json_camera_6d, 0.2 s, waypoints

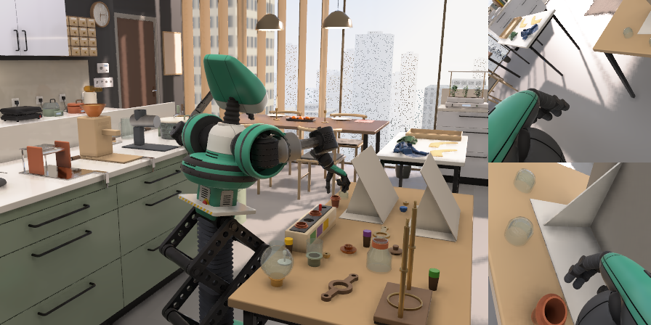R 434 131 2233, 0 98 20, 96 -5 27, 63, tips 15 8 124, 24 85 125, 6 85 125, -10 40 66, -21 39 60. L -6 -223 2393, 0 98 21, -82 12 -55, 96, tips 15 12 123, 21 -106 124, 4 -106 125, -13 -107 122, -28 -104 102. Base. Camera 1470, 0 -98 -21
{"right": {"position": [0.434, 0.131, 2.233], "rotation": [-0.277, -0.195, 0.941, 0.961, -0.052, 0.272], "gripper": 0.063, "thumb": [0.015, 0.008, 0.124], "index": [0.024, 0.085, 0.125], "middle": [0.006, 0.085, 0.125], "ring": [-0.010, 0.040, 0.066], "little": [-0.021, 0.039, 0.060]}, "left": {"position": [-0.006, -0.223, 2.393], "rotation": [0.566, 0.176, -0.805, -0.824, 0.122, -0.553], "gripper": 0.096, "thumb": [0.015, 0.012, 0.123], "index": [0.021, -0.106, 0.124], "middle": [0.004, -0.106, 0.125], "ring": [-0.013, -0.107, 0.122], "little": [-0.028, -0.104, 0.102]}, "base": [0.000, 0.000, 0.000]}

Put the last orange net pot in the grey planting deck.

{"right": {"position": [0.434, 0.141, 2.235], "rotation": [-0.268, -0.197, 0.943, 0.963, -0.055, 0.262], "gripper": 0.063, "thumb": [0.015, 0.008, 0.124], "index": [0.024, 0.085, 0.125], "middle": [0.006, 0.086, 0.125], "ring": [-0.010, 0.041, 0.064], "little": [-0.021, 0.039, 0.060]}, "left": {"position": [-0.006, -0.223, 2.394], "rotation": [0.566, 0.175, -0.806, -0.825, 0.123, -0.552], "gripper": 0.096, "thumb": [0.015, 0.012, 0.123], "index": [0.021, -0.106, 0.124], "middle": [0.004, -0.106, 0.125], "ring": [-0.013, -0.107, 0.122], "little": [-0.028, -0.104, 0.102]}, "base": [0.000, 0.000, 0.001]}
